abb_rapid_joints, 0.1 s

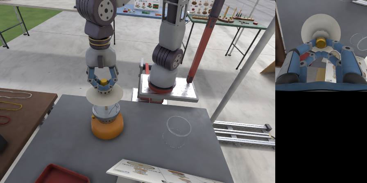R joints 39 4 114 0 62 -141, 629 -266 275, 0 0 -100, -21 98 0, 21, tips 19 -18 146, 18 19 146, -18 6 142, -18 -6 142. Torso joints 346. Base. Camera 1047 -144 623, -75 0 -66, -6 99 8
MoveAbsJ [39.3,4.0,113.8,0.2,62.3,-141.3], vmax, fine, tool0;
g_MoveTo 21.2;
Set_thumb [18.6,-18.5,146.4];
Set_index [18.4,18.8,146.4];
Set_middle [-18.4,5.7,142.0];
Set_ring [-18.4,-5.6,142.0];
Set_torso [345.7];
Set_base [0.0,0.0,0.0];

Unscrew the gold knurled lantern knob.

MoveAbsJ [38.7,3.4,114.6,0.0,62.2,-161.6], vmax, fine, tool0;
g_MoveTo 6.3;
Set_thumb [18.4,-1.0,139.0];
Set_index [18.4,-5.8,136.2];
Set_middle [-18.4,-5.1,136.3];
Set_ring [-18.4,4.1,136.4];
Set_base [0.0,0.1,0.0];
